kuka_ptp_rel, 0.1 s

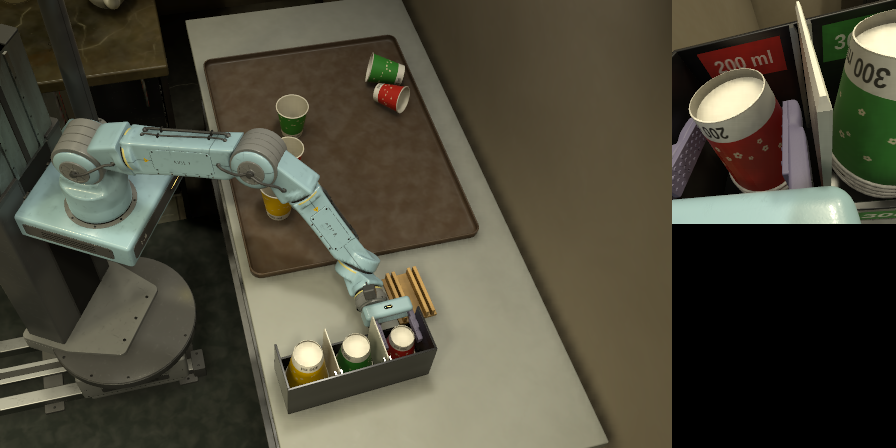R joints -5 70 -12 71 -128 68 -51, 799 -171 902, 57 -82 -7, -82 -57 1, 64. Torso joints 524. Base. Camera 831 -904 2335, -12 56 -82, 96 29 5

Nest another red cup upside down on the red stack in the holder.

; hold
